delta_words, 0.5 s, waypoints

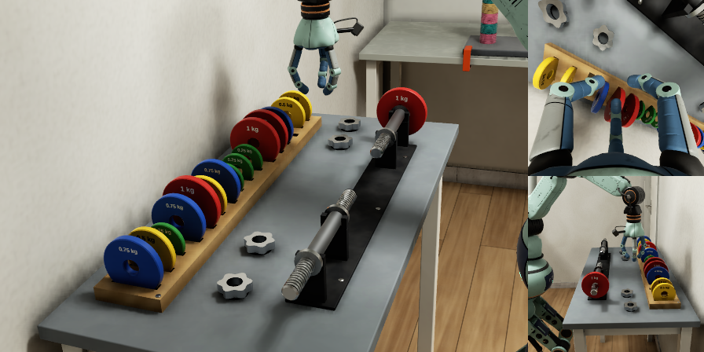R 87 474 1467, 0 100 0, -36 0 -93, 39, tips 0 -27 147, 24 13 146, -24 14 147. Base. Camera 635, -3 42 91, 100 6 0

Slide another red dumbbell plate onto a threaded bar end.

R left 126 down 17 near 19 cw 1 open 1i500500501m500500500 B500500500
